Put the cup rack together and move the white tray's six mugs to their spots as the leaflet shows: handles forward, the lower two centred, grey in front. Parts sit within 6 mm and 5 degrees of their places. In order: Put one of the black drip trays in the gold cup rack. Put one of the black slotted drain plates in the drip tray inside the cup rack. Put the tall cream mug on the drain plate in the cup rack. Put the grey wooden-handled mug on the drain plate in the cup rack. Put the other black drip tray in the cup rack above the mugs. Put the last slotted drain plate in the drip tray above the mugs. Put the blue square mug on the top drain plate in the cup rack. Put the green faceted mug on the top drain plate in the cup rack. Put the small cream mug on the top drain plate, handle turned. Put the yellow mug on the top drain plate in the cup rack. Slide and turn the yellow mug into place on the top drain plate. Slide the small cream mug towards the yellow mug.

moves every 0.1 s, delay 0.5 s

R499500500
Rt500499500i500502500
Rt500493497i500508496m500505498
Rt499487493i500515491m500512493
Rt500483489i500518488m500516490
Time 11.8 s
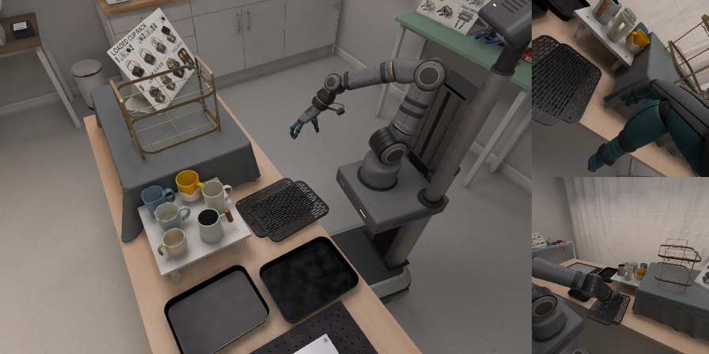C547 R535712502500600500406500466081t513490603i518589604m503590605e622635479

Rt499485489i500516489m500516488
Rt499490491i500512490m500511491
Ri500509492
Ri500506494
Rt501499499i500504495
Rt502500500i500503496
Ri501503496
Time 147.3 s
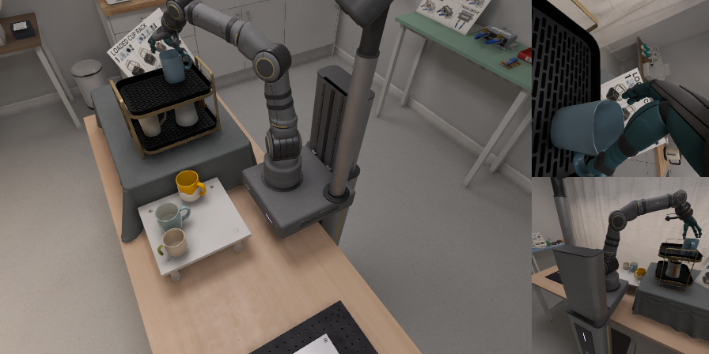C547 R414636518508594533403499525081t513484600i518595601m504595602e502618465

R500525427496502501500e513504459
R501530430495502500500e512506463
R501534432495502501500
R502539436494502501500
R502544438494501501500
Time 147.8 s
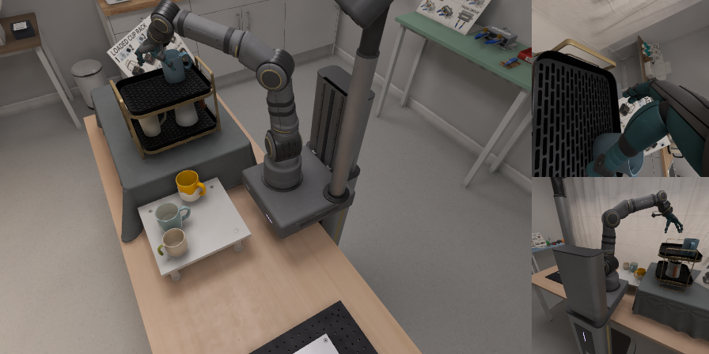C547 R412636489509595530405499531081t513483600i518596601m504596602e505616452

R503548442493501501500
R503552445493500502500
R503555448493500503500
R504558452493500503500e506509480
R504561455492501503500e504510480
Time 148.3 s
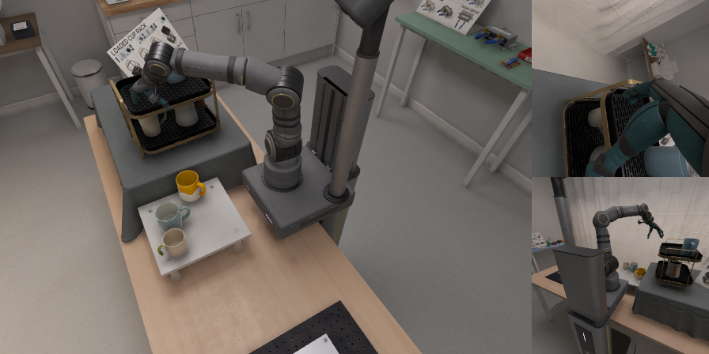C547 R413652454508597522406500534081t513483600i518596601m504596602e512620433

R505562458491501503500e501511480
R505559462491500503500
R505552467492500503500
R503539475494500502500
R502526483496500502500
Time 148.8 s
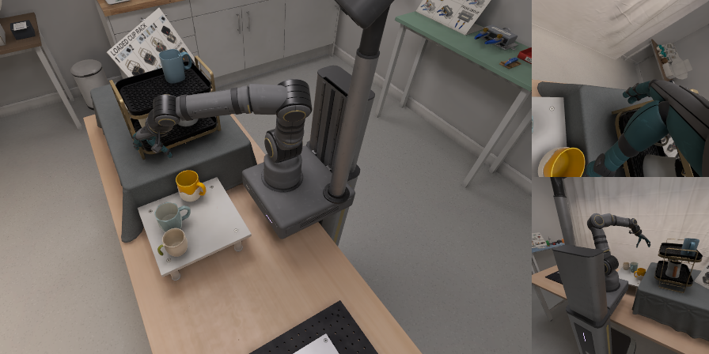C547 R414674431505599514406500535081t513483600i518596601m504596602e515623426

R501514492
R500505497
hold
hold
hold
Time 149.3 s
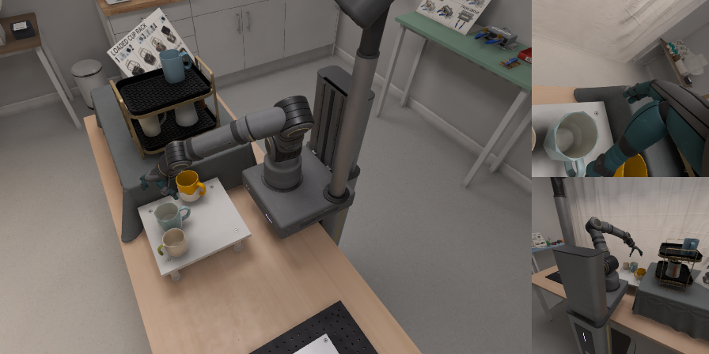C547 R417700413501600501407500536081t513483600i518596601m504596602e515628417

hold
hold
R499500502
hold
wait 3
R500509500
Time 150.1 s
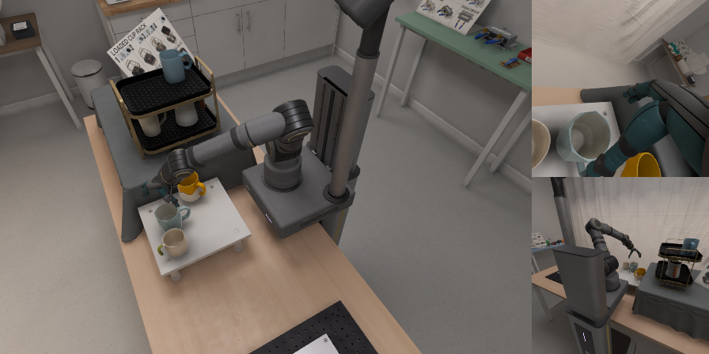C547 R417703412500600500407500535081t513483600i518596601m504596602e515628416

R500519500
R500528501
R500530501499499500500
R500528501
R499525501
R499520500500500500500
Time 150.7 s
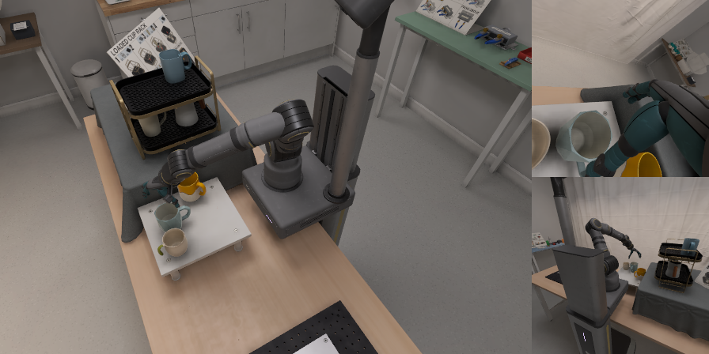C547 R417706412500600500407500536081t513483600i518596601m504596602e514629415

R499515500
R500509501
hold
hold
Rt500502502i500495503m500497502
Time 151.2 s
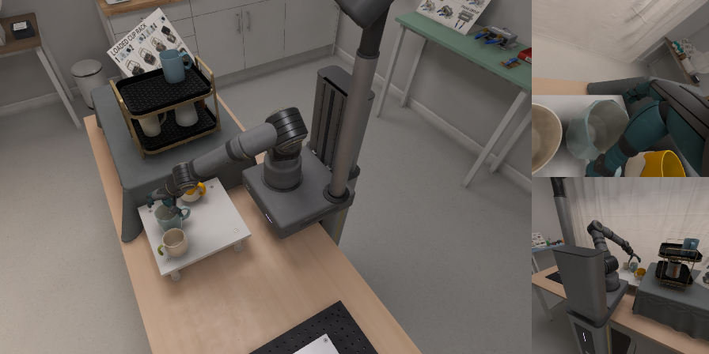C547 R417717412500600500406500535081t513483600i518596601m504596602e511631412

Rt500505503i500493504m500495503
Rt500506503i500492504m500495503
Rt500508503i500493503m500494502
Rt500506502m500494501
Rt500505502i500495501
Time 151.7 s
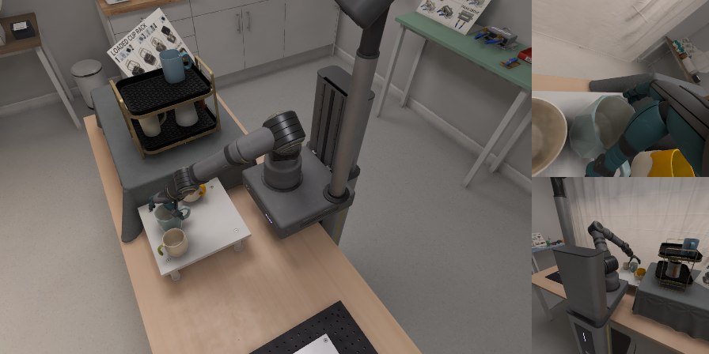C547 R417720412500600500406500535081t513483600i518595601m504596602e510633411

Rt500499499i500499500m500495500
Rt500498499i500501500m500495500
Rm500495500
Rm500495500
Rm500495500
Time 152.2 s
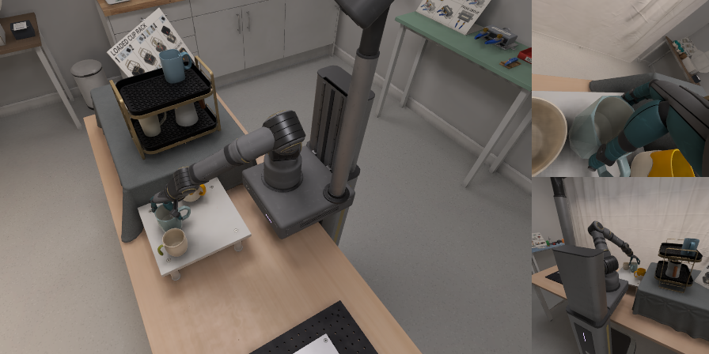C547 R417720412500600500406500535081t513491604i518586605m504587605e510633411

Rt500504502i500499500m499500500
Rt500519504i499490502m500496500
Rt501534504i499480503m500491500
Rt501544500i499473502m501484499
Rt501540499i499474502m501483499
Rt501540499i499472501m501480498
hold
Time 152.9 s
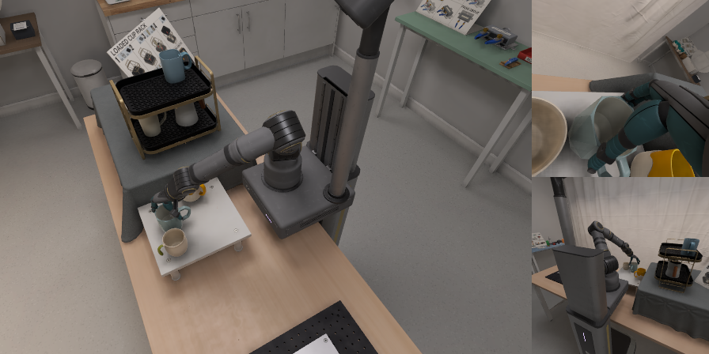C547 R417720412500600500406500535080t513491604i518585605m503582605e510633411

hold
R499487500
R499473501
R499457506
R499448513500501500500
R499443521t500540499i499474501
R499442527500502499500
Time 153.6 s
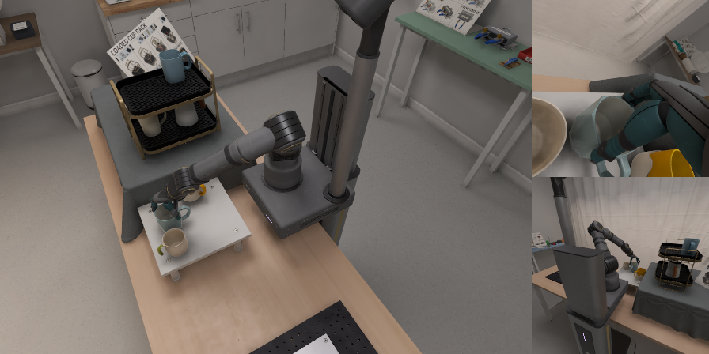C547 R417719412500600500406500535073t513496605i518582606m503581605e510632411

R500442532
R501442534
R502443535501501500500
R503443536
R504444536
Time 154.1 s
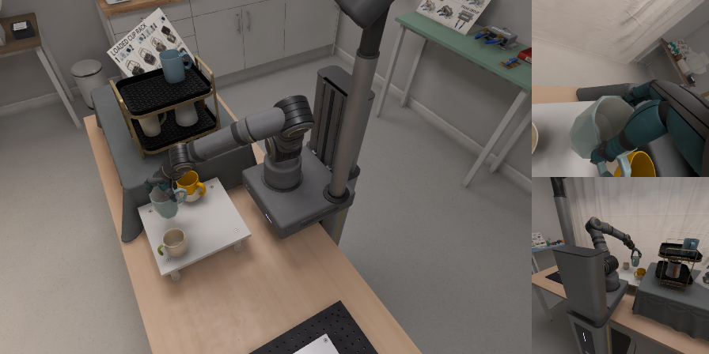C547 R417696418500600499407500536073t512496605i519581606m503581605e517625421

R505444537
R506444537
R508445538t502539499i498474500e501497507
R510446539500499500500e499497507
R511448541e497497509
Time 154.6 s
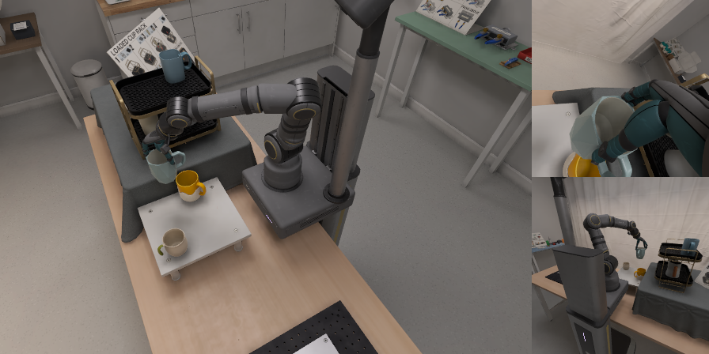C547 R418671434500600499407500537072t512496605i519581606m504581605e522622430

R512451544e494496512
R513454547501499499500e492495514
R512459551501498500500e490494515
R511466554
R508476559500498500500
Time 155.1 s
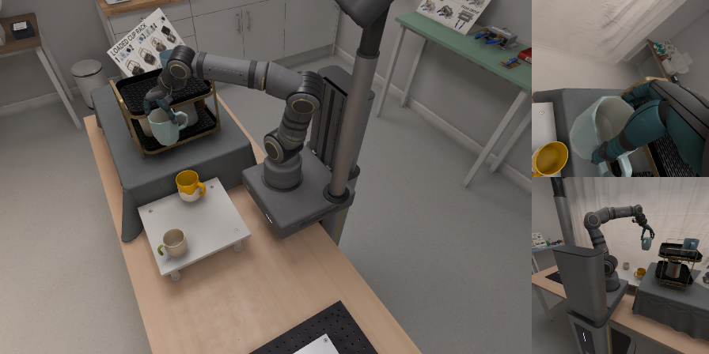C547 R423646451500600499407500537072t512496605i519581606m503581605e523620434

R505485563500498499500t503538499
R500496563500498499500
R496503560501498500500
R494507548
R494506534
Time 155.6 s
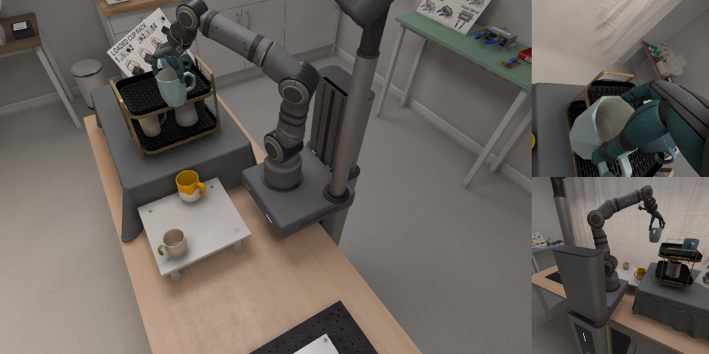C547 R428629475500600500406500534072t512496605i519581606m503581605e518618442

R496504518
R498502507500500500500
R499500501
hold
hold
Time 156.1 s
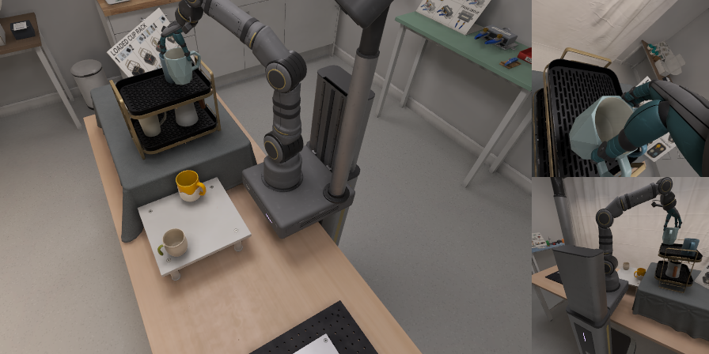C547 R428629499500600500405500532072t513496605i519581606m503581605e510616453

hold
hold
R499500499
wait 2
R500509499500500501500
R500519499500500502500
R500527499500500502500
R500529499
R500525499
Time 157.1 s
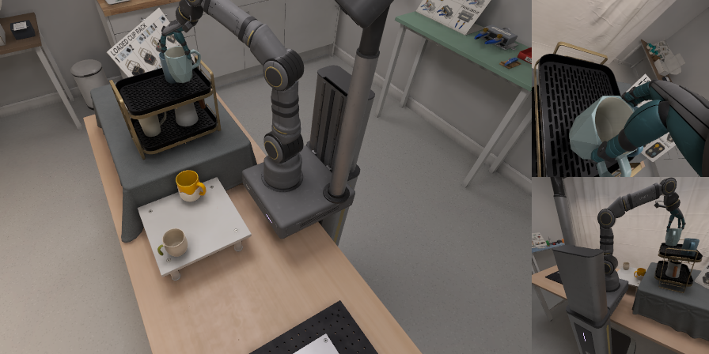C547 R427630501500600500405500532072t513496605i519581606m503581605e510616454

R500518500
R499509500
hold
Rt501537500i497474501m501481499
hold
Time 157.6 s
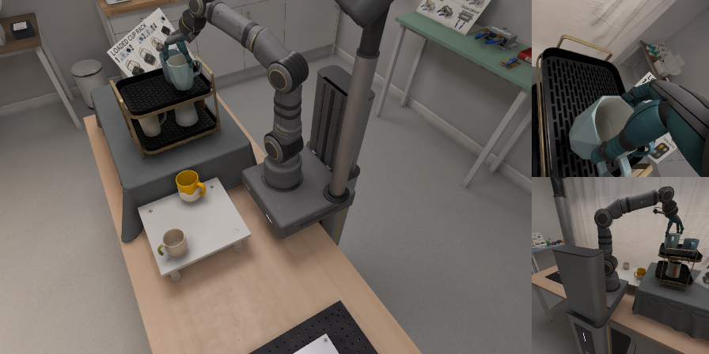C547 R427638501498600500405498532072t513496605i519581606m503581605e513616450

hold
R499501500t501519502i499487501m501490499
Rt500501500i501500500m500500499
Rt500500499i501501500m500501500
Rt500500499i500502500m500502500
Rt500499499i500501500m500502500
Rt500498499i500501500m500503500
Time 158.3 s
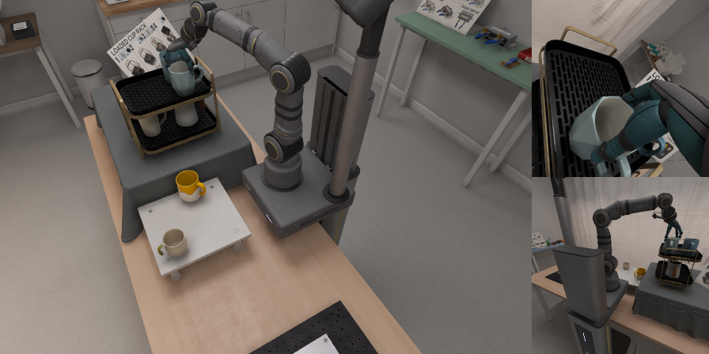C547 R427643501498600500405498532073t513495605i517581606m503580606e514616449

Rt498491496i500508496m500510498
Rt500490496i500510495m500511497
Rt500492497i499510494
Rt501497499i500506496
Rt500501501i500503498
Ri500501499
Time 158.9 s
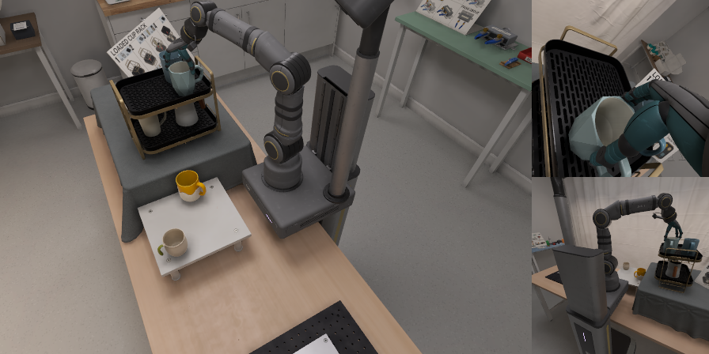C547 R427643501498600500405498532081t513491603i518587605m503586605e514616449

Rt500501501
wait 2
R499487499500500499500
R499475497500498498500t500504502i500499500m500497502
R496472489500490496500t500505501i500497501m500499500
R493479478499480494500t500515504i500491503m500495501
R490493468498472493500t500502501i500502499m500499500
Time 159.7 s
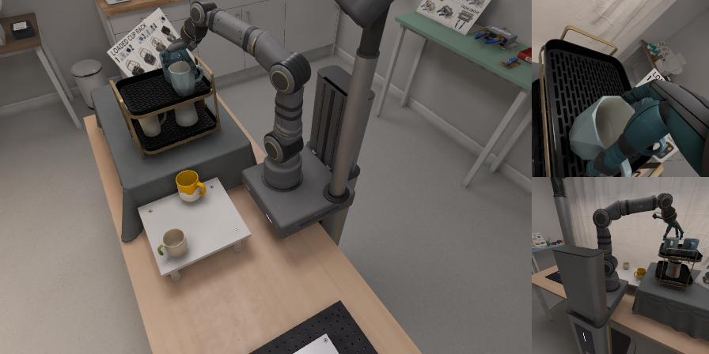C547 R427643501498600500405498532081t513485601i518591604m503594603e514616449

R489505462498468493500t500498500i500505498m500499501
R490516457498467492500
R492522453498466492500
R494528451498466492500
R495531449498466492500
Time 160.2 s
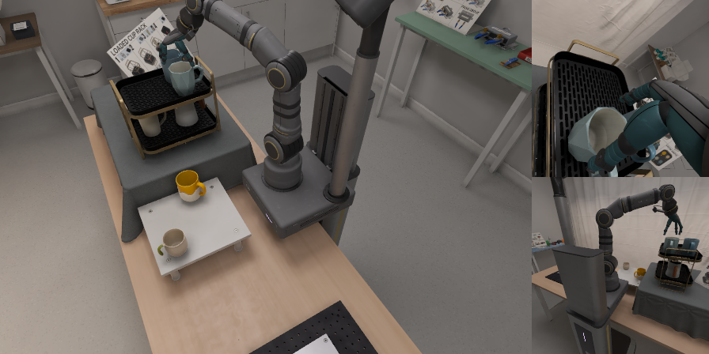C547 R426634496504600499401504517081t513493603i517583606m503591603e510616454

R495535447498467492500
R496537446498467492500
R497539446497466492500
R498540445496466493500
R499540445496466493500
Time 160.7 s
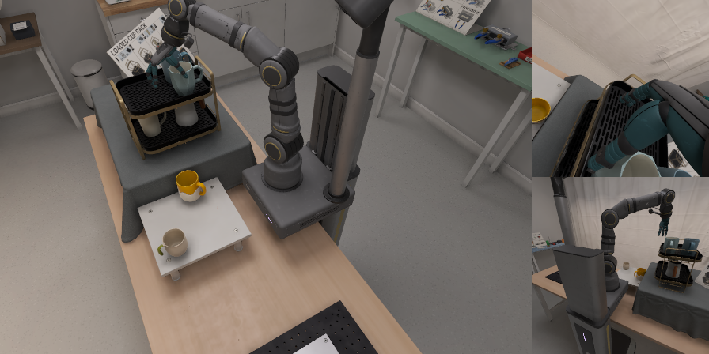C547 R423643475516599502408515465081t512488603i517586605m503591604e506616456

R500541444495467493500
R500541445495467493500e469509510
R500542445494467493500
R501541446494467494500
R502541446493467494500
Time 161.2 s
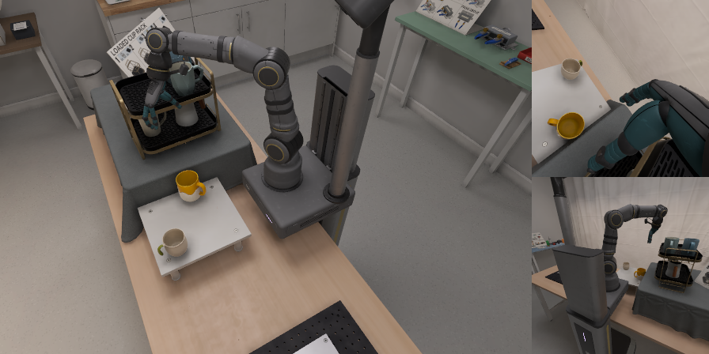C547 R422660451525596509441523422081t513488603i517586605m503591604e499617457

R503541447493467494500
R503542447493467494500
R504543448492467495500
R505543449492467495500
R505541453493470495500
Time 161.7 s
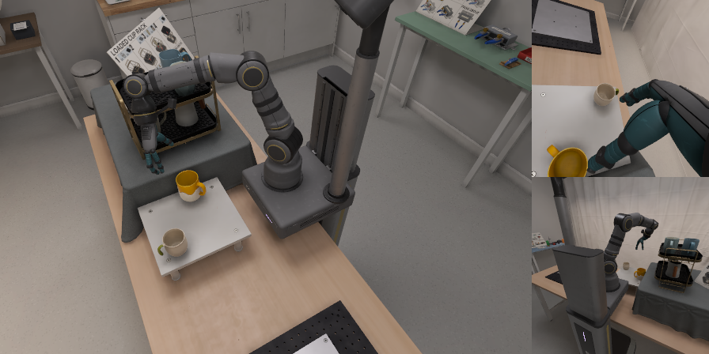C547 R423679426529594516492519402081t513488603i517587605m503591604e482623460

R505537459494473496500
R504528469495480497500
R504519480496486499500
R502509490498493500500
hold
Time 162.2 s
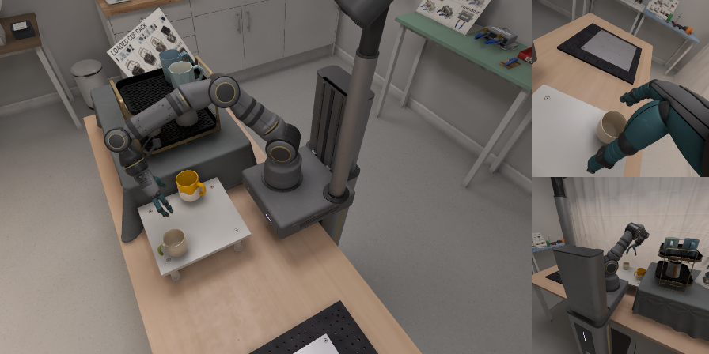C547 R424697405528594520539508408081t513488603i517587605m503591604e465636456

hold
hold
R500500500
hold
R501500501
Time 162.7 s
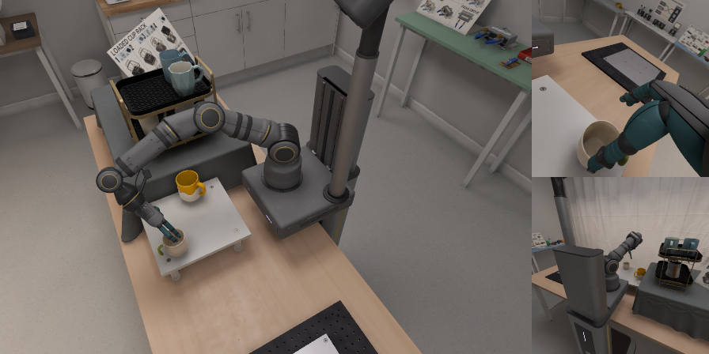C547 R426709391526594522565500424081t513488603i517587605m503591604e455649445

hold
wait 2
R500509500
R500518501
R500527501
R499530501
